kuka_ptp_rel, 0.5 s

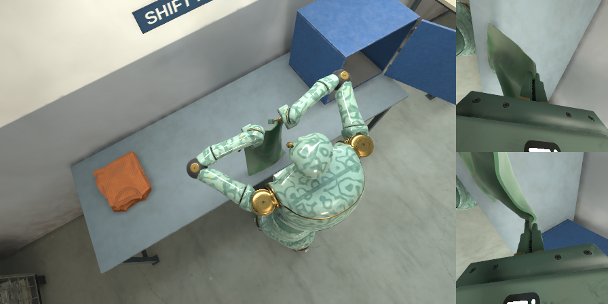R joints 109 26 -87 128 133 -133 -118, 378 -104 393, 41 -20 -89, 91 0 42, 3. L joints 102 37 -80 134 120 -118 45, 382 111 393, 42 -5 -90, 91 0 42, 3. Torso joints 419. Base. Camera -120 364 1547, 39 -10 -92, -48 -87 -11

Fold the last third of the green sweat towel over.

R: PTP_REL {A1 -16.45, A2 -0.14, A3 3.55, A4 -10.68, A5 -16.14, A6 -2.84, A7 -11.07}
R: GRIP(0.1)
L: PTP_REL {A1 -13.55, A2 -0.82, A3 0.80, A4 -10.96, A5 -16.42, A6 4.29, A7 -14.14}
L: GRIP(0.2)
SET_torso({t1 -2.5})
